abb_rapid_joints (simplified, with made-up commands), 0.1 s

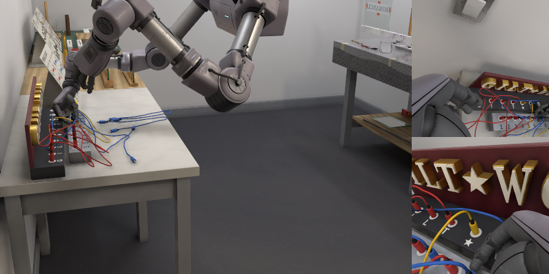R joints 32 14 60 56 -80 -9, 574 -230 68, -34 61 -72, 93 30 -20, 4, tips 15 32 125, 22 60 125, 5 43 72, -11 40 65, -27 38 58. L joints 29 38 112 84 -100 69, 498 250 369, -33 -83 -46, -84 3 55, 96, tips 15 12 123, 26 -105 124, 5 -106 125, -16 -106 122, -40 -102 103. Torso joints 586. Base. Camera 580 1627 648, -25 -91 -34, -96 26 0
T_ROB_R: MoveAbsJ [31.5,13.6,60.2,56.5,-79.6,-8.8], v10, fine, tool0;
T_ROB_R: g_MoveTo 4.1;
T_ROB_R: Set_thumb [14.9,32.5,124.5];
T_ROB_R: Set_index [21.6,60.1,125.4];
T_ROB_R: Set_middle [5.0,43.1,72.2];
T_ROB_R: Set_ring [-11.4,40.4,64.5];
T_ROB_R: Set_little [-27.1,37.8,58.3];
T_ROB_L: MoveAbsJ [29.3,37.7,111.5,84.0,-100.3,68.8], v10, fine, tool0;
T_ROB_L: g_MoveTo 96.0;
T_ROB_L: Set_thumb [15.0,12.0,123.1];
T_ROB_L: Set_index [25.9,-105.4,124.4];
T_ROB_L: Set_middle [5.0,-106.2,125.3];
T_ROB_L: Set_ring [-16.1,-106.3,121.7];
T_ROB_L: Set_little [-39.7,-102.1,103.2];
Set_torso [585.7];
Set_base [0.0,0.0,0.0];

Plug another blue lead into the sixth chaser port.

T_ROB_R: MoveAbsJ [30.7,12.8,64.7,53.0,-82.0,-5.1], v200, fine, tool0;
T_ROB_R: g_MoveTo 5.4;
T_ROB_R: Set_thumb [15.0,32.2,124.6];
T_ROB_R: Set_index [21.4,61.6,125.3];
T_ROB_R: Set_middle [5.0,42.9,73.7];
T_ROB_R: Set_ring [-11.5,40.5,66.1];
T_ROB_R: Set_little [-26.9,37.5,59.4];
Set_base [0.0,-0.1,0.0];
